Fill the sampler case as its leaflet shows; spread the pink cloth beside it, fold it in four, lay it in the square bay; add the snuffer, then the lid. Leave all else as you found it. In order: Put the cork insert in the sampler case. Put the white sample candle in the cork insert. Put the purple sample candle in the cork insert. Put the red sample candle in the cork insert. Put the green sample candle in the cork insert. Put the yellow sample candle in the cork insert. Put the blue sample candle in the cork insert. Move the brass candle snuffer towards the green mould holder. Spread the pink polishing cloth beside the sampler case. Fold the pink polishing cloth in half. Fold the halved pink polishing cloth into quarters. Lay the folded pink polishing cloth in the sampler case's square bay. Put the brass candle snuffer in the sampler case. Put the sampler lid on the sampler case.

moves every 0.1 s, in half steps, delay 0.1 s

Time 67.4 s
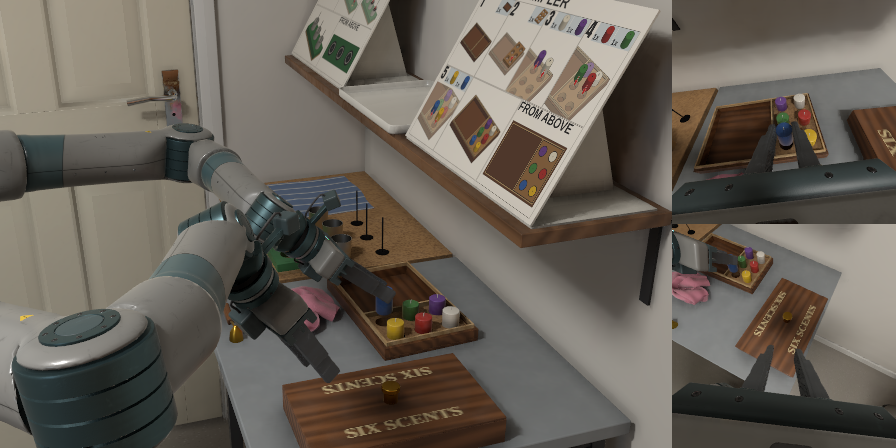C523 R493644480542585532561500421038e454579374 L520661564572564527535500406029e425612617

hold
L497498503
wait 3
L499504502491500505500
L500512506483500511500
L500522508472500517500
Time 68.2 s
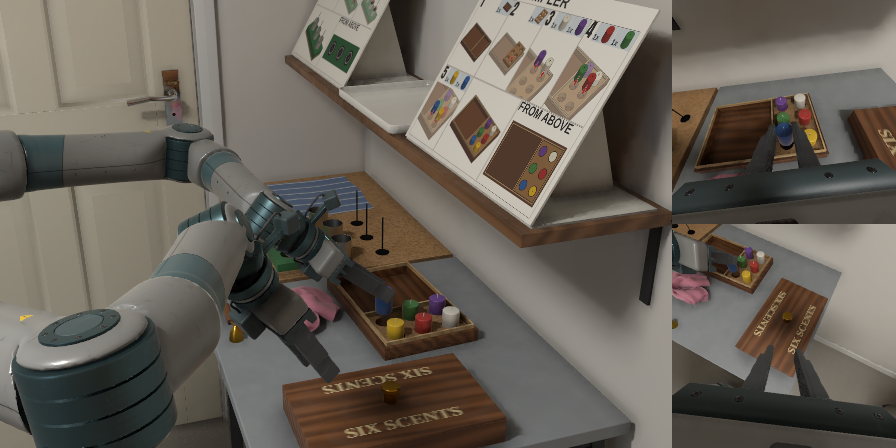C523 R493644480542585532561500421038e454579374 L520661564572565527535499406029e425612618

L499526511470500517500
L501524510477500513500
L500520508489500505500
L499514504505500496500
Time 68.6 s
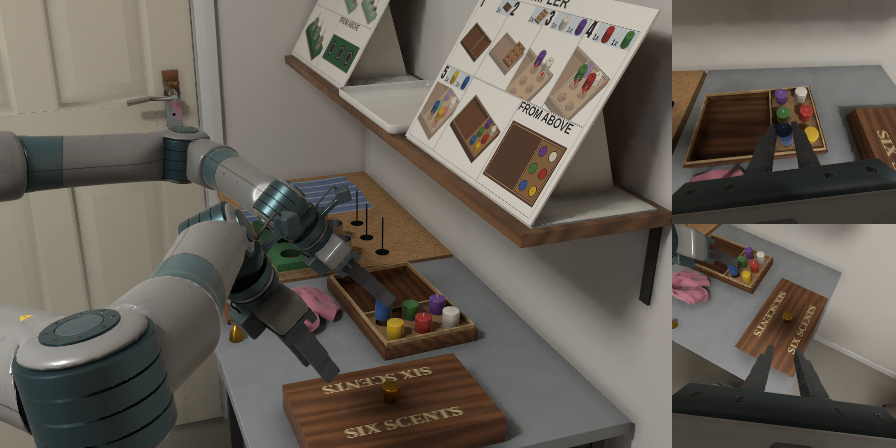C523 R493644480542585532561500421038e454579374 L520665566565574517536489407029e423614621

L498510499517500489500e509506487
L494508495526500484500
L494510493528500483500
L494514493521500487500
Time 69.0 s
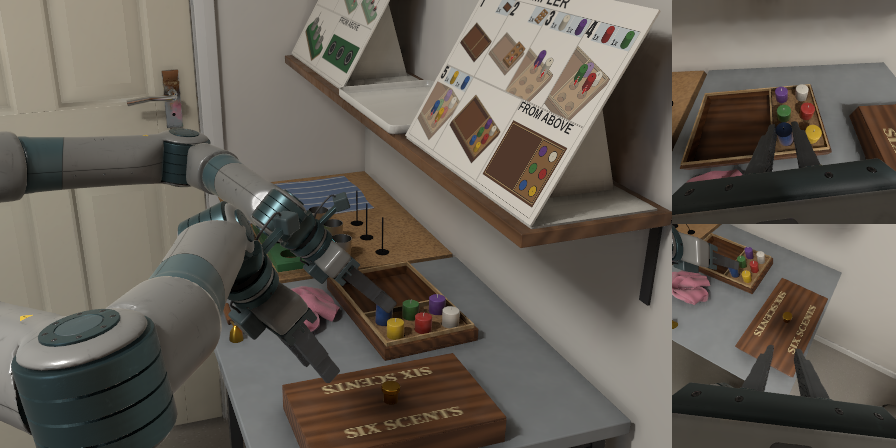C523 R493644480542585532561500421038e454579374 L521668566568571521536493407029e423615620

L494520495512500492500
L495516497
hold
hold
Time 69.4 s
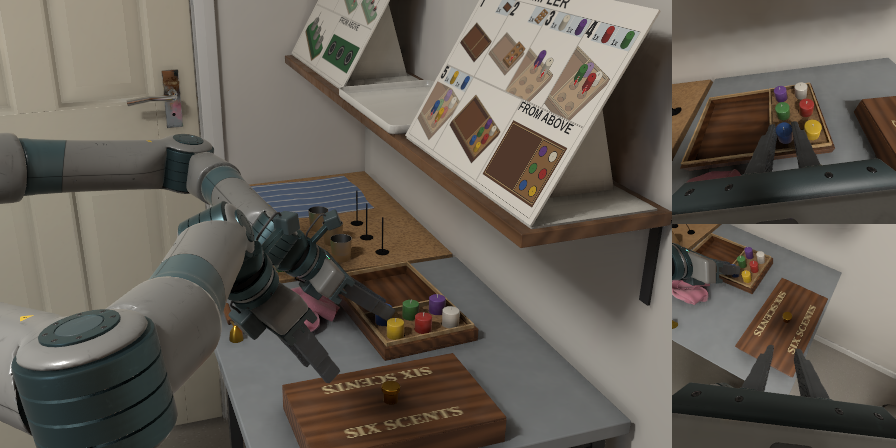C523 R493644480542585532561500421038e454579374 L520670565572564527535500407029e425618617

hold
hold
L498498501500500500514
L498498501500500500510
hold
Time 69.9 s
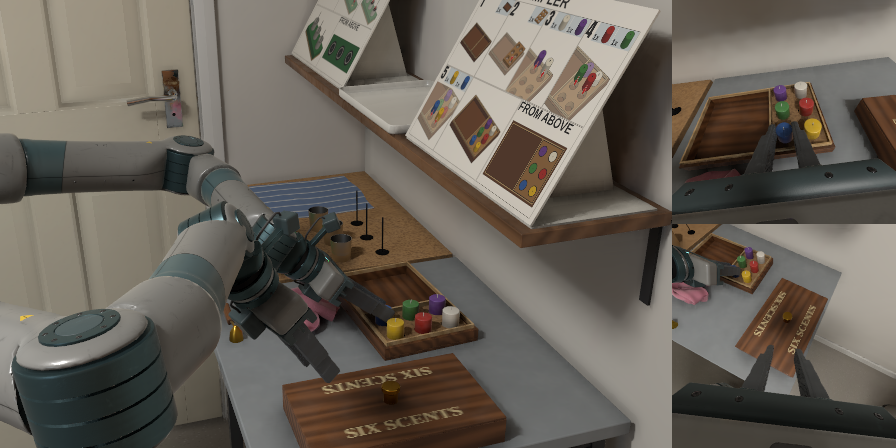C523 R493644480542585532561500421038e454579374 L520671565572564527535500406029e425618617

hold
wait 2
L492482500
L483466499501502502500
L457454502502520508500e479460540
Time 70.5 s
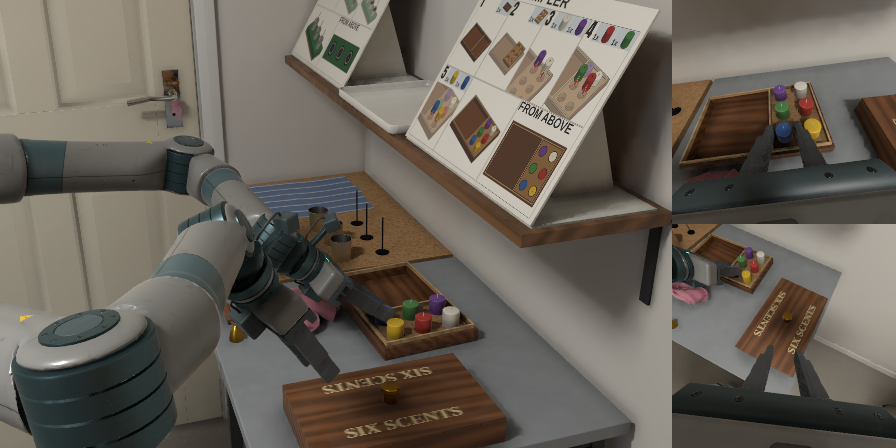C523 R493644480542585532561500421038e454579374 L520671565572564527535500406039e425618617

L429454509506540515500e453446573
L407464515511558522500e426436601
L391476520514570527500
L384486522515576529500
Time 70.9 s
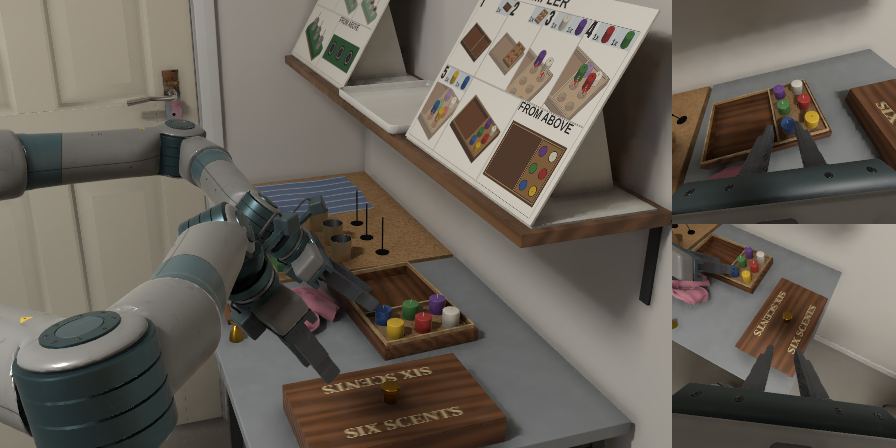C523 R493644480542585533561500421038e454579374 L511664565571568518520505402039e419611626

L380492523515578531500
L380496523514578531500
L378498524514578531500
L376504525514578531500
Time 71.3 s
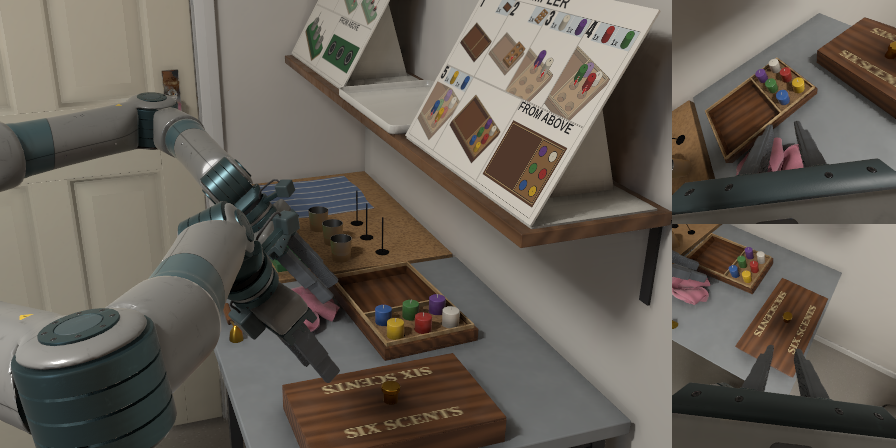C523 R493644480542585533561500421038e454579374 L493662569562578496477514404039e403601641

L374508525514580531500e419458549
L374514527514580531500e429462540
L374520527514578531500
L373524530514578531500
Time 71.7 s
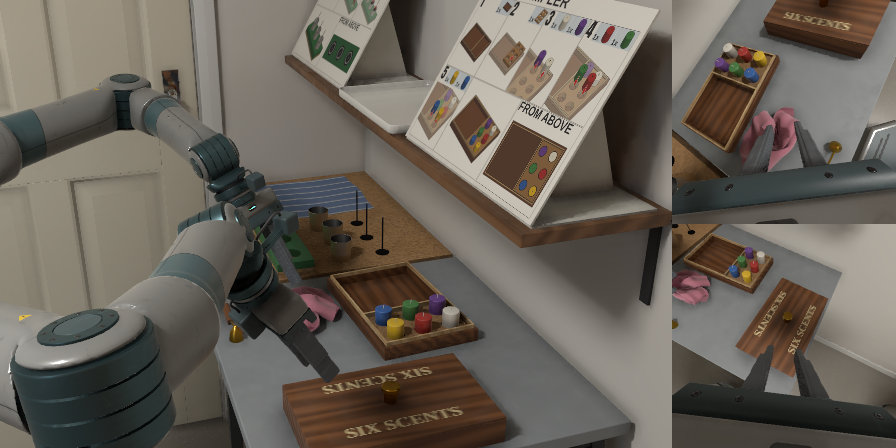C523 R493644480542585532561500421038e454579374 L476663572546587482442514420039e389595650

L375526529513576530500
L388526529512570528500
L407522526511558522500
L438514516507538517500
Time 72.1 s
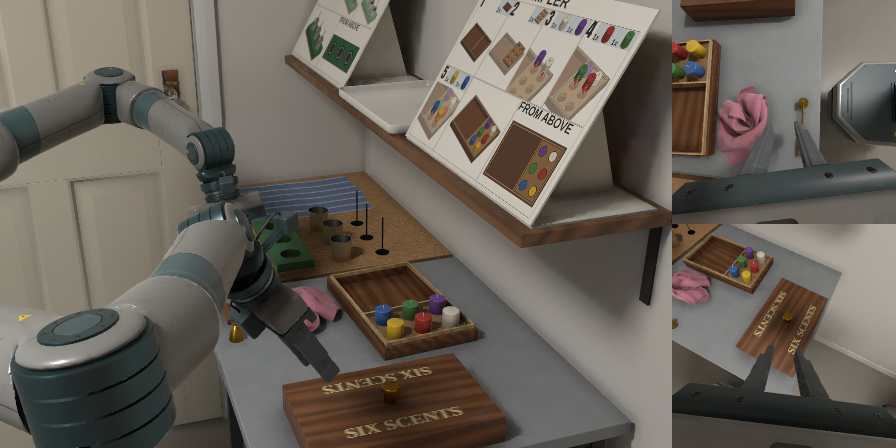C523 R493644480542585532561500421038e454579374 L455668578519595474410506456039e382593654

L463508509
L484502503502508506500
L492500502
hold
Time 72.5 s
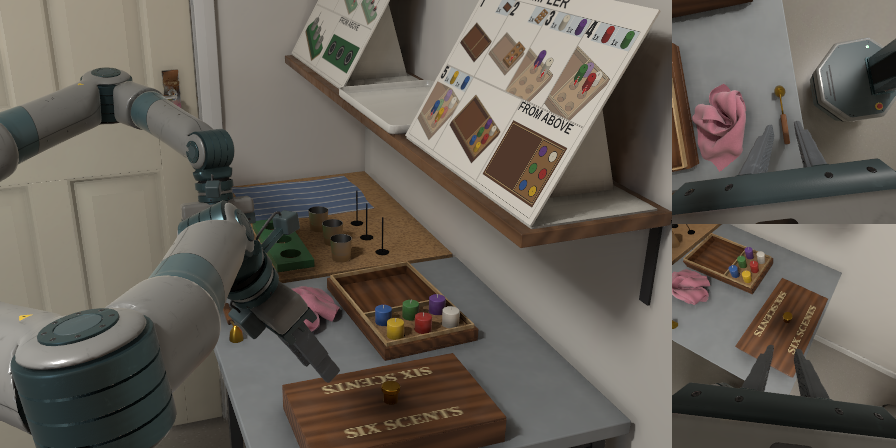C523 R493644480542585532561500421038e454579374 L447670580508596475404500472039e380593655

hold
hold
L500508494
L501520489
L503538482
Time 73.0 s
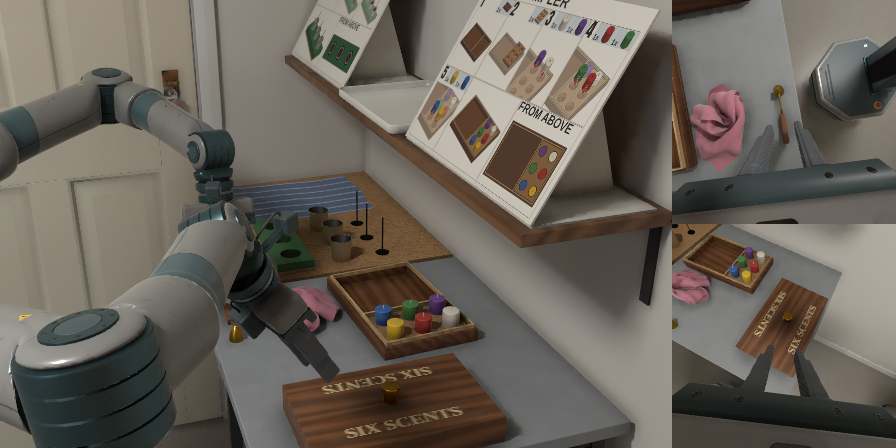C523 R493644480542585532561500421038e454579374 L447670580507597475404500472039e381593655

L505550482
L502550485e524520489
L502542491
L499526496
